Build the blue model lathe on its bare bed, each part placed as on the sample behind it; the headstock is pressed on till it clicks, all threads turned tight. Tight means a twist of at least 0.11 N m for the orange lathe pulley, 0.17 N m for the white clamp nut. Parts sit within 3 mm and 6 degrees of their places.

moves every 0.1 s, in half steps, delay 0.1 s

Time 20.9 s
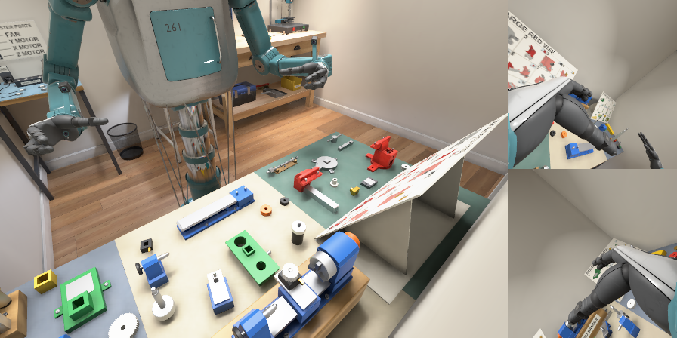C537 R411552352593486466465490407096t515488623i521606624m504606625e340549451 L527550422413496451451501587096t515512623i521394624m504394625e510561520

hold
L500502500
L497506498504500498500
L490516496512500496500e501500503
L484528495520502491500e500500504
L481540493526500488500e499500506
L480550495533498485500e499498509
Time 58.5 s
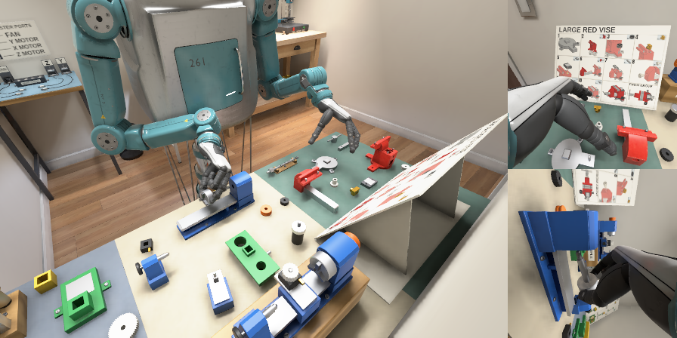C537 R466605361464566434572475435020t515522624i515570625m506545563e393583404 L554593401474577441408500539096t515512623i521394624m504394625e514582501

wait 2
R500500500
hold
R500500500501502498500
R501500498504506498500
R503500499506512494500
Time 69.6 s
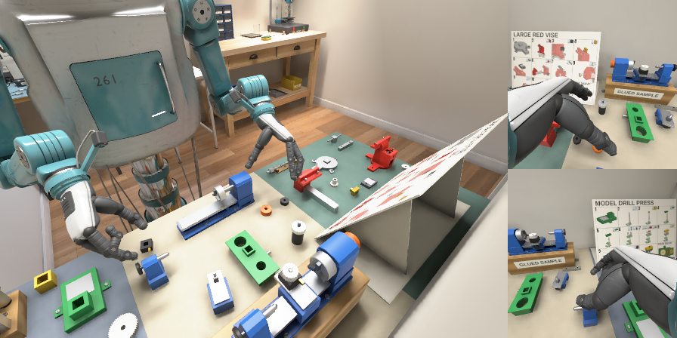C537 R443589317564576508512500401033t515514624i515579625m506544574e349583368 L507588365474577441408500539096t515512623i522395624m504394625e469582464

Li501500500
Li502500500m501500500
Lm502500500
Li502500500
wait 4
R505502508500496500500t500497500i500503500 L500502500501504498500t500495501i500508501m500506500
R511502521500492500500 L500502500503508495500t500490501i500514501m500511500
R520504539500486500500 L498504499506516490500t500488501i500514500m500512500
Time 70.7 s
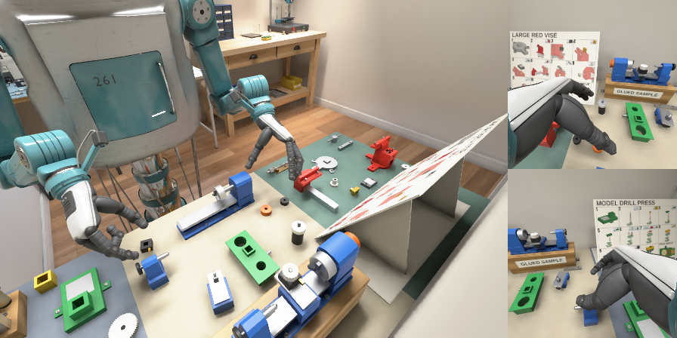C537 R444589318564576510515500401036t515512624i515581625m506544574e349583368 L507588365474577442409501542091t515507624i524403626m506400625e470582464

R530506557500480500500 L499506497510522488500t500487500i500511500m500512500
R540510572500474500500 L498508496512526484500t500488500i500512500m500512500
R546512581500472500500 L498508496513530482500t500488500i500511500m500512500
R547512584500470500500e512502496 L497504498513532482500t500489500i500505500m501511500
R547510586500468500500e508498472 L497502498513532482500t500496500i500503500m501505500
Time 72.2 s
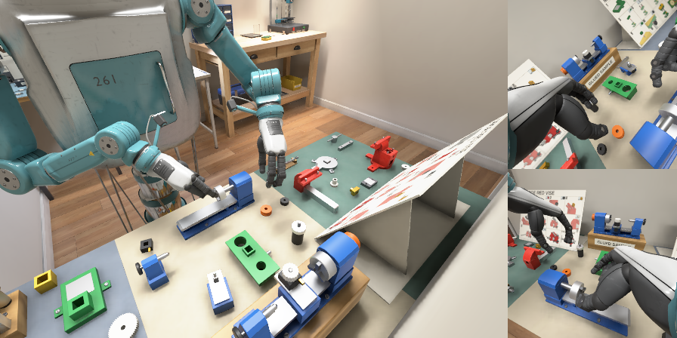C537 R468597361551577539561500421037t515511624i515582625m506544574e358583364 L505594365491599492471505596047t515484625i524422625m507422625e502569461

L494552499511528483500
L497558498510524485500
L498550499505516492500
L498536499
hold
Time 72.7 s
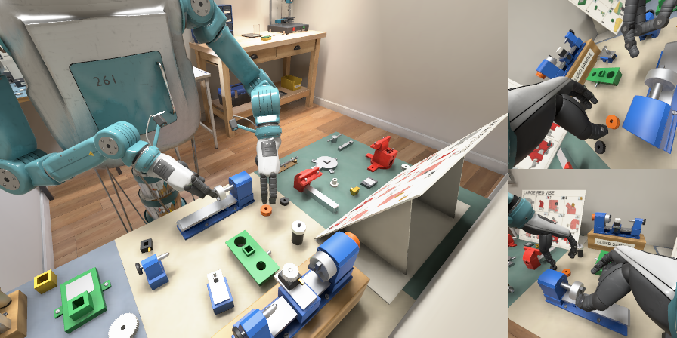C537 R467597361551577539561500421037t515511624i515582625m506544574e358583364 L504606365500600500489500599047t515484625i524422625m507422625e502569460

L500506500
hold
hold
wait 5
L500508500
L499520502
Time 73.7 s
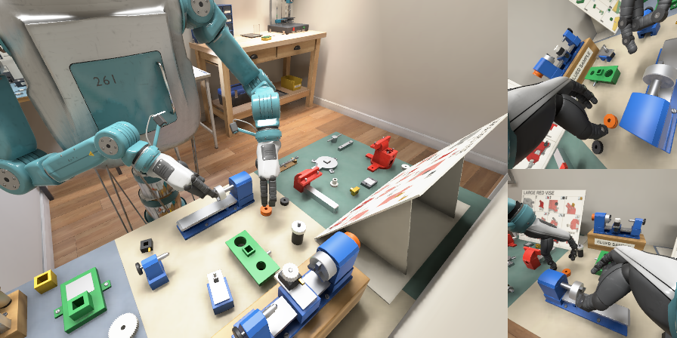C537 R467597361551577539561500421037t515511624i515582625m506544574e358583364 L504608364500600499489501599047t515484625i524422625m507422625e501569460

L499532502503500499500
L500540500
L498542499
L497540501t500495500i500502500m500502500
L500532500t500493500i500505500m500504500
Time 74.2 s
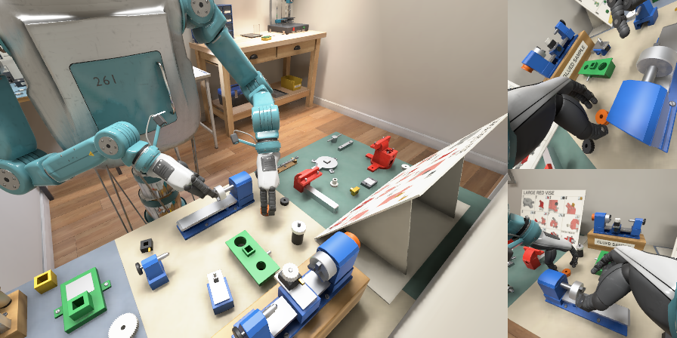C537 R467597361551577539561500421037t515511624i515582625m506544574e358583364 L504617365500600501489499599046t515483625i524423625m507423625e499571460

L502524501m500504500
L500514500t500495500i500505500m500504500
Lt500495500i500505500m500504500
Lt500495500i500505500m500504500
Lt500495499i500505500m500504500
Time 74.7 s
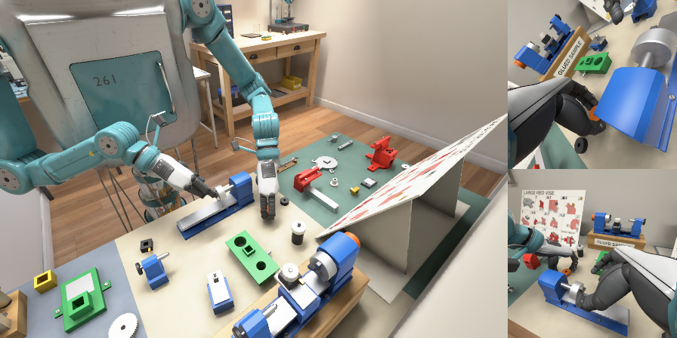C537 R467597361551577539561500421037t515511624i515582625m506544574e358583364 L504621365500600501489499599030t515475625i524431625m507429625e498571460

Lt500495499i500505500m500504500
Lt500500499i500499500m500504500
Lt500497500i500502500m500501500
Lt501489498i499505499m500503499
Lt502483496i499509498m500505498
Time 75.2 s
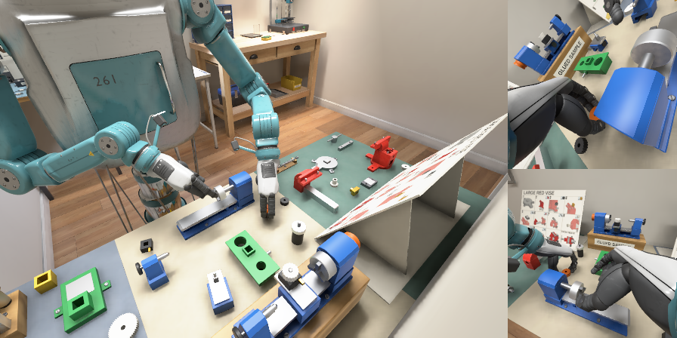C537 R467597361551577539561500421037t515511624i515582625m506544574e358583364 L504621365500600501489499599026t515473625i524432626m507432625e498571460

L500494500t501489497i499506498m500504498
L500480500t501488497i499507498m500505498
L504458498502496504500
L509434494507488507500
L515418488512482510500t501487496
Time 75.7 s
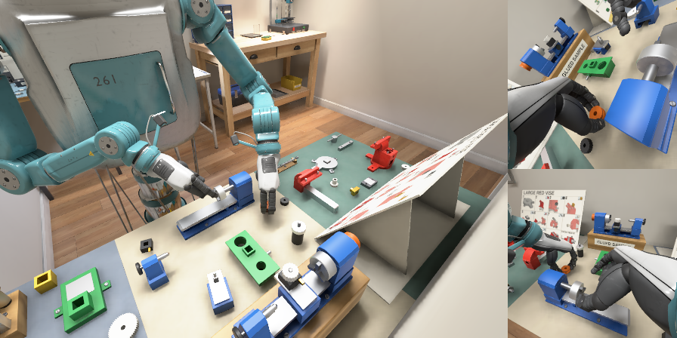C537 R467597361551577539561500421037t515511624i515582625m506544574e358583364 L505610364497600504483496598025t515472624i524433625m507432625e500570459

L517414485517478515500t501486496i499508498m499506498
L521414482519474519500
L522418481521472520500t501486496
L521422482522472521500
L520430484521472520500t501485496m500507498
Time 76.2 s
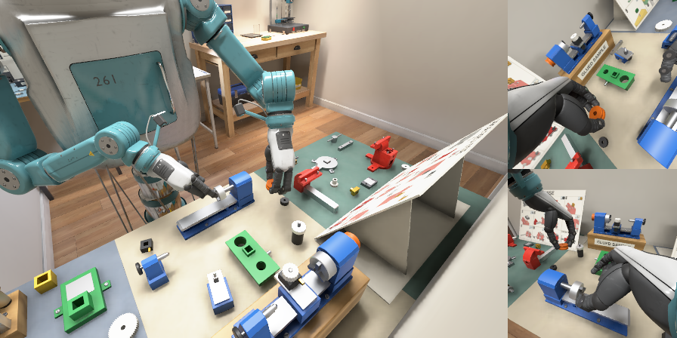C537 R467597361551577539561500421037t515511624i515582625m506544574e358583364 L510589360477596518463474589024t515472624i524433625m506432625e507565442

L519440488521472520500
L517448492522472518500i498509498e524462447
L514456492522472518500t501484495e532452461
L514466492522472518500e536448473
L514474497521472520500m500507497e533452481
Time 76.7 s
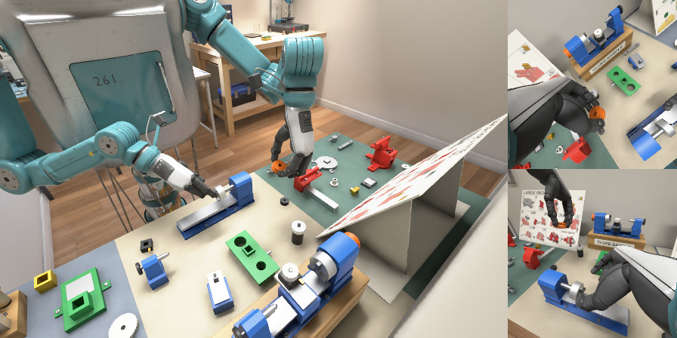C537 R467597361551577539561500421037t515511624i515582625m506544574e358583364 L512577358458587526450454573024t515471624i524432626m506432625e514555429

L513482499519472519500e528456485
L512488500519472519500e525458490
L509494501519474519500e521460492
L508498503519472519500e519464496
L507502504519472519500e518468497
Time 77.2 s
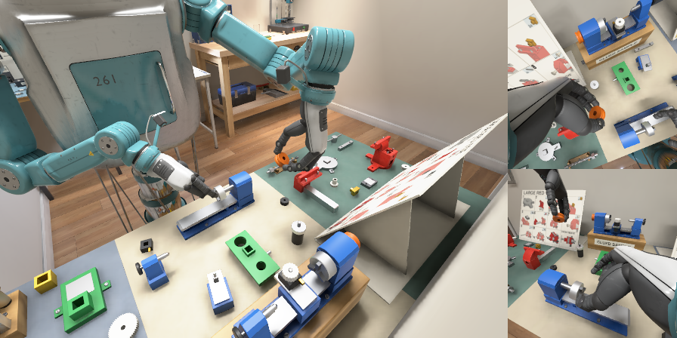C537 R467597361551577539561500421037t515511624i515582625m506544574e358583364 L514574359435571527444431547024t515471624i524432626m506432625e520544427

L506504506521472520500e515470498
L506504509521472520500e514470500
L504502509519472519500e515470502
L503502511519472519500e512474503
L501502513521472520500e511476502
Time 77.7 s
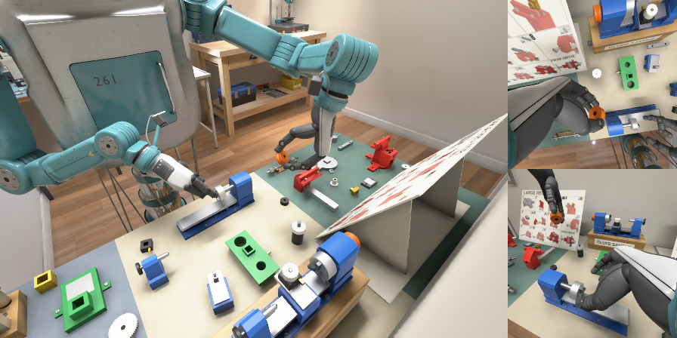C537 R467597361551577539561500421037t515511624i515582625m506544574e358583364 L515574360419555520449417522024t515471624i524432626m506432625e524537427

L501504513521474520500e510480504
L500504514522474518500e507486504
L499504516520472517500e506490509
L497502517519472519500t500484495i499510497e504496512
L496504521521472520500
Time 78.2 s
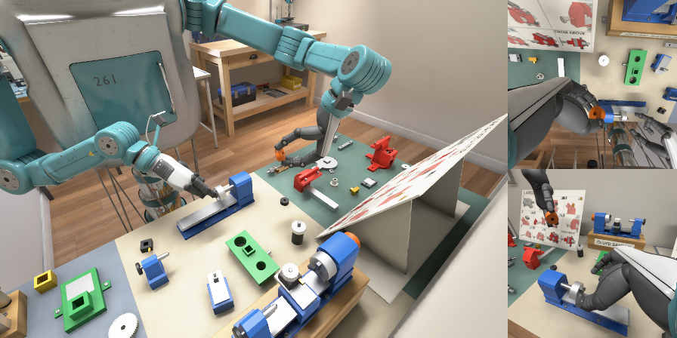C537 R467597361551577539561500421037t515511624i515582625m506544574e358583364 L514574364408538507462408495024t515471624i524433626m506432625e526533429

L493506522521472520500
L494508520521472520500
L492514524521474520500
L491520525521474520500
L490526527521472520500
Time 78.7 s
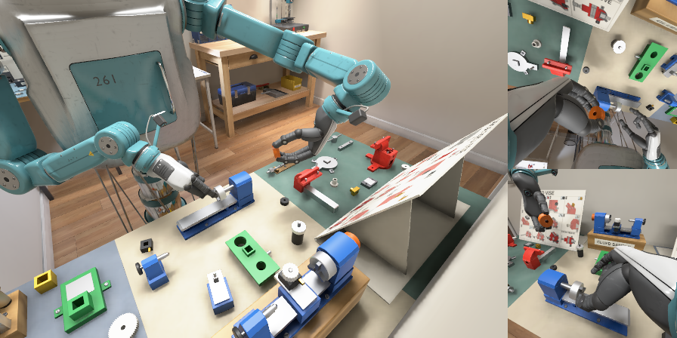C537 R467597361551577539561500421037t515511624i515582625m506544574e358583364 L512577369403521489484406470024t514472624i524433625m506432624e526537434

L487530528519472519500
L485536531520472517500
L484544533521474520500
L483552534521472520500
L482560536521472520500
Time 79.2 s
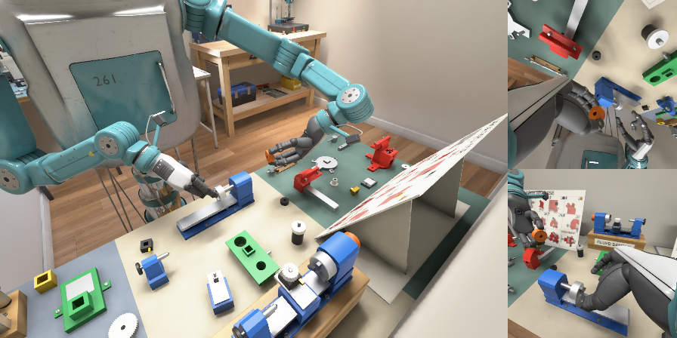C537 R467597361551577539561500421037t515511624i515582625m506544574e358583364 L508588377407507464512414451024t514472624i524433625m506432624e524544444

L480564539520472517500
L477568540520472517500
L478566538519474519500
L477562533519476519500
L477548521515482514500
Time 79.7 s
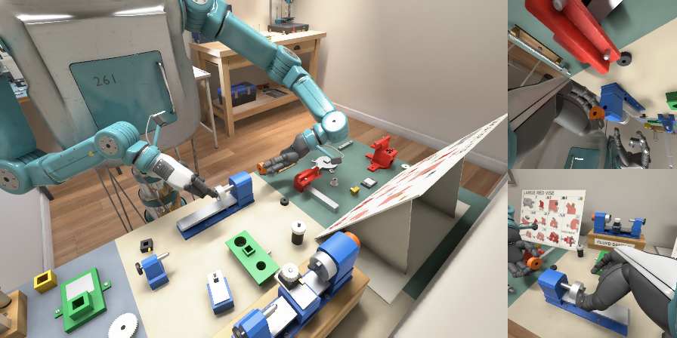C537 R467597361551577539561500421037t515511624i515582625m506544574e358583364 L503604386417500444538428443024t514472624i524433625m506432624e520551453

L478528505507488507500
L483512497503494502500
hold
hold
hold
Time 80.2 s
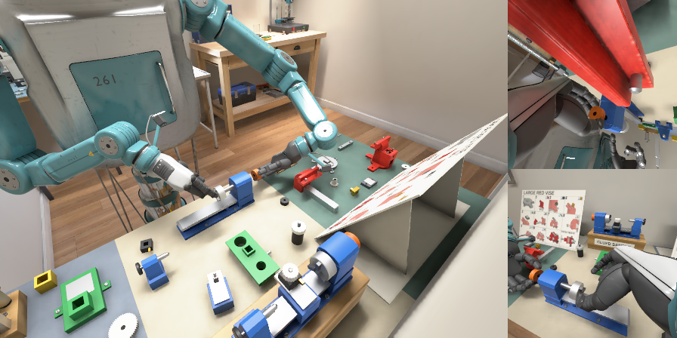C537 R467597361551577539561500421037t515511624i515582625m506544574e358583364 L500607385419500441542430443024t514472624i524433625m506432624e518553455

R506510506502504501500e502500497
R509522513502506501500e506500494
R515530517e509502501 Le504494498
R520532517t500504500i500497500
R519530514t500506500i500495500
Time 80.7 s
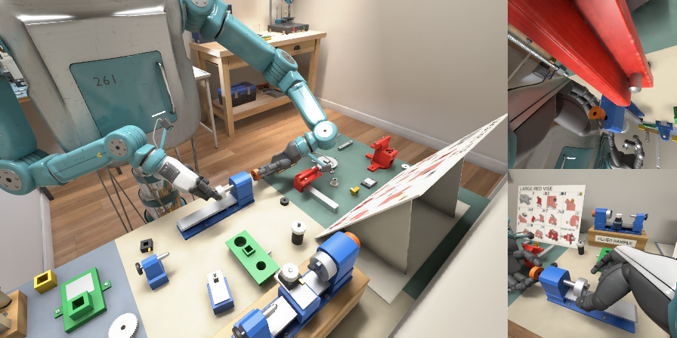C537 R470603364552577538559501419036t515512624i515582625m506544574e359584364 L500607385419500441542430443024t514472624i524433625m506432624e519552455

R514524511i500495500
R507514507t500504500i500495500
Rt500503500i500495500
R502500501t500503500
Rt500504500i500496500 Lt502484496
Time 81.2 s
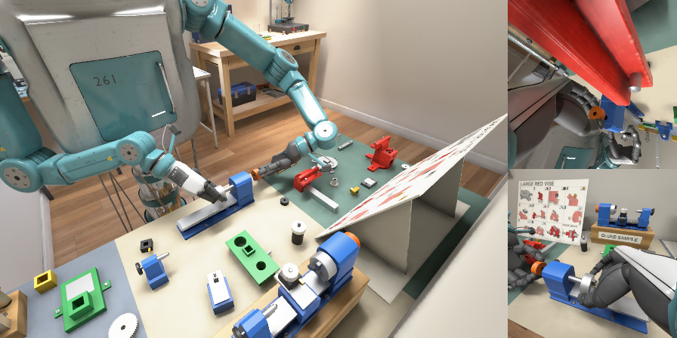C537 R473606366552577538559501419025t515519624i515574625m506544574e361584366 L500607385419500441542430443024t514472624i524433625m506432624e519552455

Rt500504500i500496500
Rt500504500i500496500
Rt500504499i501496499
Rt501516496i502484496m500500498
Rt503528492i504473492m500500497
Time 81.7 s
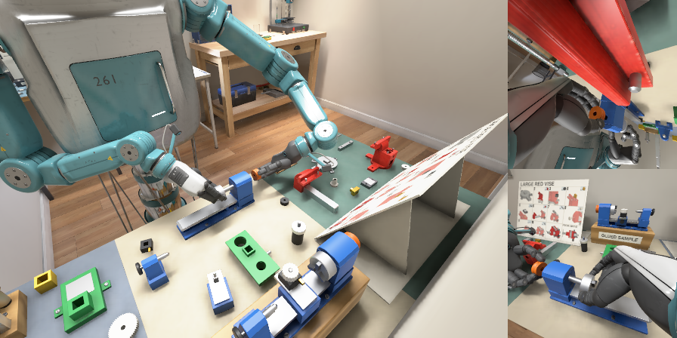C537 R473606366552577538559501419021t515522624i515571625m506544573e361584366 L500607385419500441542430443024t514472624i524433625m506432624e519552455

R503500502t503531490i504470490m500500497
R511500509t503531490i504470489m500500497
R519500514t503532489i505470489m500500497
R524500518m500500497
R526500519m500500497
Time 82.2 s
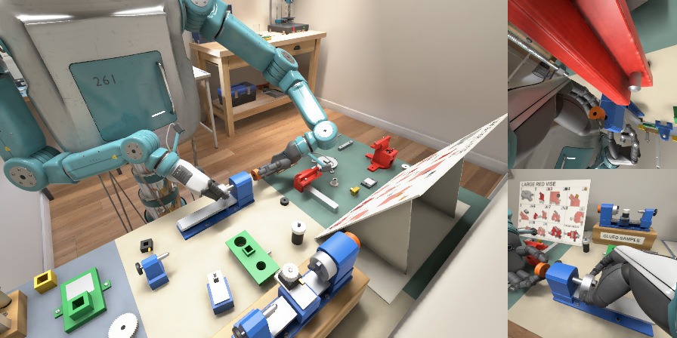C537 R476606368552577538559500419019t515523624i517571625m506544568e364584368 L500607385419500441542430443024t514472624i524433625m506432624e519552455

R522500518
R517500515t504531490m500500497
R513500513
R511500509 Lt503483495
Rt505531490m500501498 L500500500
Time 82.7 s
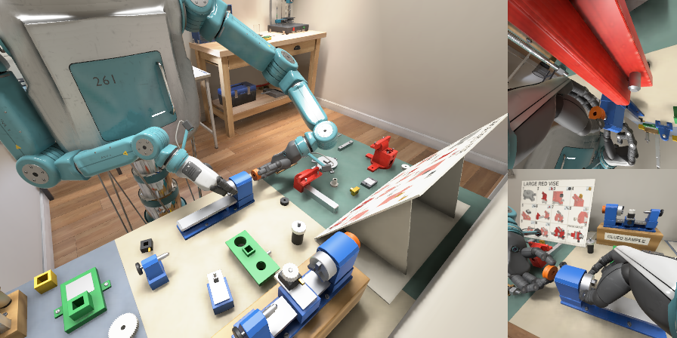C537 R479606370552577538558501419019t514523624i518570625m506544565e368584370 L500607385419500441542430443024t515472624i524433625m506433624e519552455

hold
hold
L500502500
L498504499499498502500
L495504497
Rt507531490 L493504496500498500500
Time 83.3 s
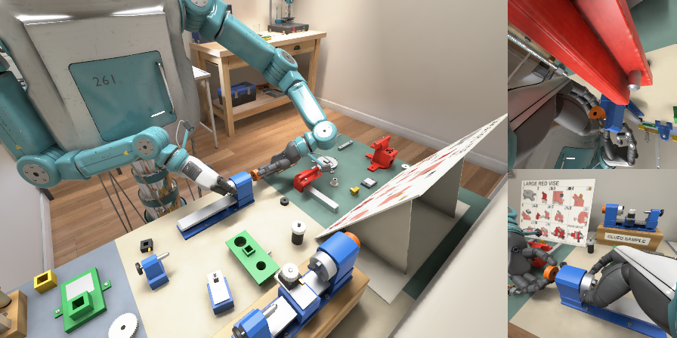C537 R479606370552577538558501419020t514523624i518570625m506545563e368584370 L499607385420499440543430443024t516472624i524433625m506433624e518553455

L493502496
L494502494
L494500494t501483495
L493500493
L493500496
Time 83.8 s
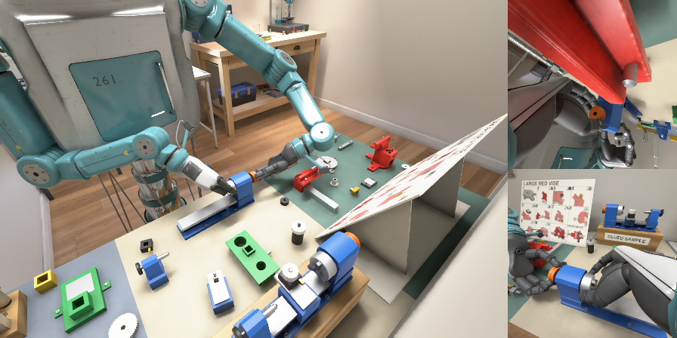C537 R479606370552577538558501419020t515523624i518570625m506545563e368584370 L497607383420500440543430443024t515472624i524433625m506433624e518553455

L495500497
R502500501500500500500t508532489 L502500501
hold
hold
hold
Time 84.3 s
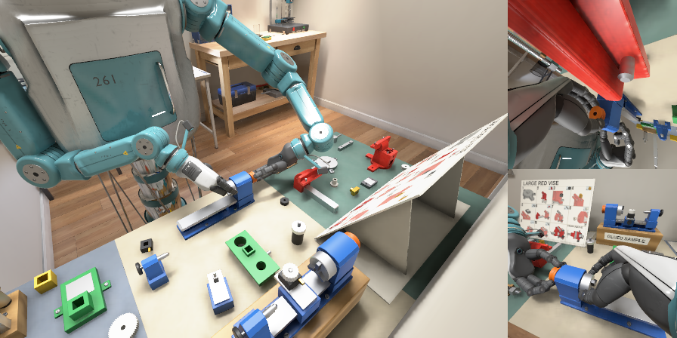C537 R479606370552577537558501419020t516523624i518570625m506545563e368584370 L497607383420500440543430443024t515472624i524433625m506433624e518553455

Lt500483495m501506499
hold
L500500500498500499500t500486496i498508498m500505499
L500500500485500490500t500494498i499503499m500502499
L499500502465500476500t501500500i500501500m499501499
L499500502442498457500t500499500i500501500
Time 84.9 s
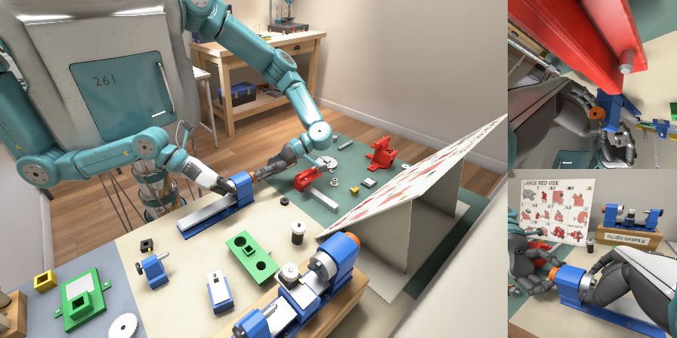C537 R479606370552577537558501419020t516523624i518570625m506545563e368584370 L497607383420499440537420452026t515473624i524433625m506432624e518552459

L500500500423498442500i500501500
L502500501411500435500t500496500m501499501
Rt508532489 L502500501409500434500t500491498i499503499m501502500
L500500500409498434500t500486496i499506498m500504499
L498500499408498433500t500489497i499505499
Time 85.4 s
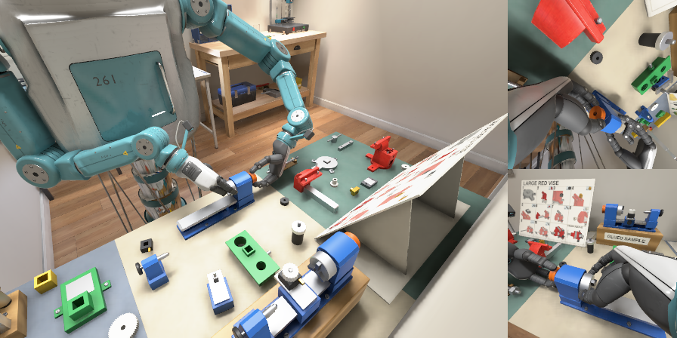C537 R479606370552577537558501419020t517523624i518570625m506545563e368584370 L497607383419499441484404524025t516472624i524433625m506432625e513550480

L500500500410498432500t500492498i500504499m500504499
L502502501412498433500t500493498m500503499
L502504501425498443500t500497500i500502500m500502500
L502504501441498456500t500499500i500499500m500499500
L502502501462500474500t500501500
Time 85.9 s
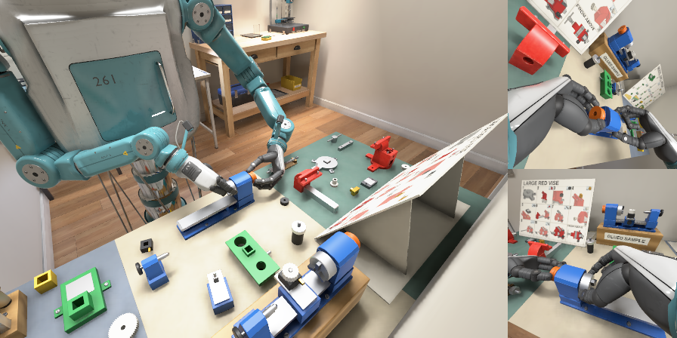C537 R479606370552577537558500419020t517523624i518570625m506545563e368584370 L497607383420500440445461574027t516474625i524433625m506432625e488567485

L498502499483502489500t500498500i500501500m500501500
L498500499509504508500t500499500i499500500m500500499e521486504
L498500499530502524500t500501500i500498500m500498500
L498500499554502541500t500503499i500495500m500494500
L499500497576502555500t500504499i500495500m500496500
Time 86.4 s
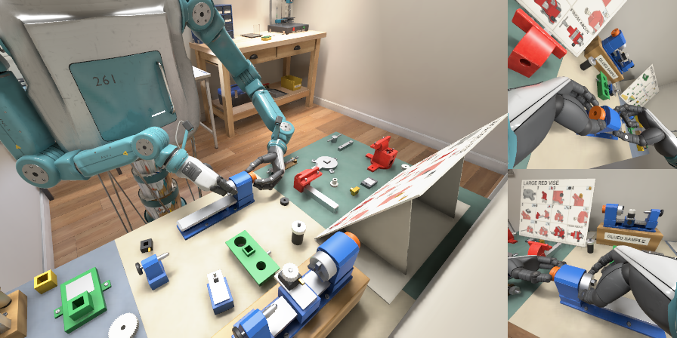C537 R479606370552577537558500419020t517523624i518570625m506545563e368584370 L496607383419499442452446569031t516475625i524430625m506429625e494563486

Rt508532489 L503500499590502564500m500499500
L505500503593500566500i499500500
L505500503595498567500t499501500i500501500
L503502502595498567500
L502502501595500567500
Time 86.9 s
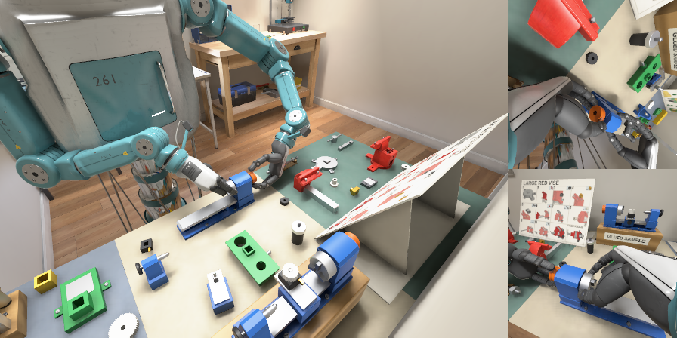C537 R479606370551577537558500419020t517523624i519570625m506545563e368584370 L497607383419499441507401492036t515478624i524428625m506428625e516549474

L500500500592500567500i500501500
L499498497580500557500t500496500i500505500m500504500
Rt509532489 L498498496559502544500
L498500499537502528500i500504500
Lt500500501i500501500m500499500
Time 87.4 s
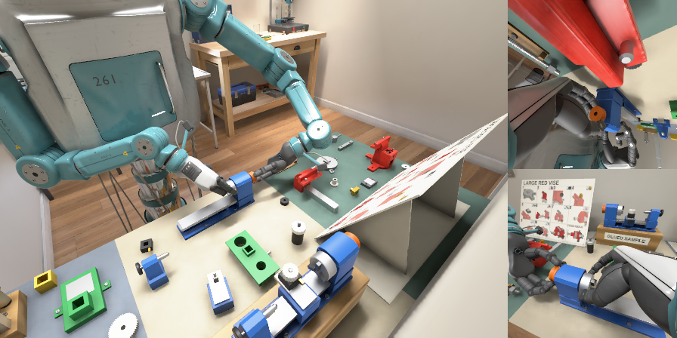C537 R479606370551577537558501419020t518523624i519570625m506545563e368584370 L497607383419500441541428444029t515475624i524432625m506431625e518553455

L498500499490500494500t500494499i500503499m500502499
L500500500467500477500t501491498i500504499m500503499
L500500500443500459500t500495499i500502500m500502500e505478564
L502500501424500445500t500494499i499504499m500503500
L501500503412500437500t500492498i499505499m500504499
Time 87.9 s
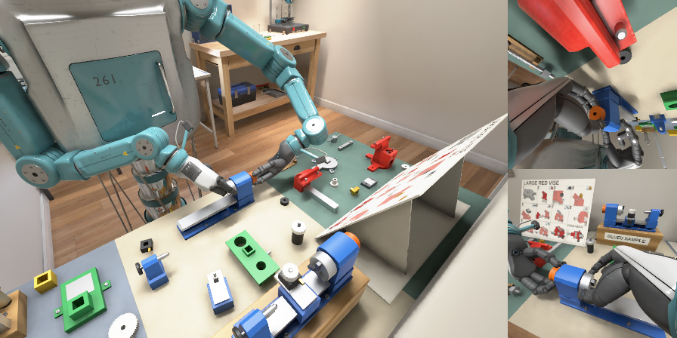C537 R479606370551577538558500419020t518523624i519570625m506545563e368584370 L496607383419500441514403481026t515474624i524433625m506432625e518550466

L499500502407500434500t500490498i499506499
L499500502407498434500t500489497i499507498m500505498
L500500500407498434500t500487497
L500500500408498435500i499508498m500506498
L500500500410498436500
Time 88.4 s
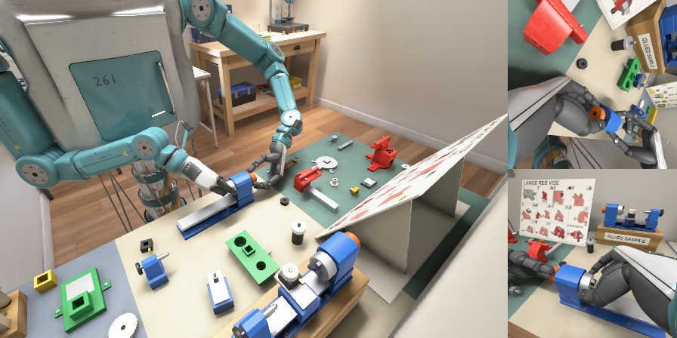C537 R479606370551577538559501419020t518523624i519570625m506545563e368584370 L496607383418499442460429557025t515473624i524433625m506433624e506554484

L501502503422498444500t501494498i500503499m500503499
L501502503438498456500t501500500i500499500m500499500
L501502503460498473500t501501500i500499500
L502502501481498488500t500499500
L502500501507500504500t499500500
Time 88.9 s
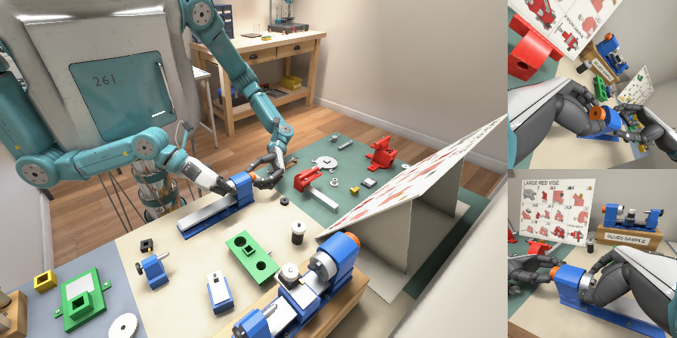C537 R479606370551577538559501419020t518523624i519570625m506545563e368584370 L496607383419500441444468577028t516475624i524432625m506431624e486569484

L502500501529500521500t499502500i500498500m500498500
L500500500553502540500t499503500i500497500m500497500e582438516
L499500497574502556500t500503500m500497500
L501500498587500564500i500498500
L503500502593498566500
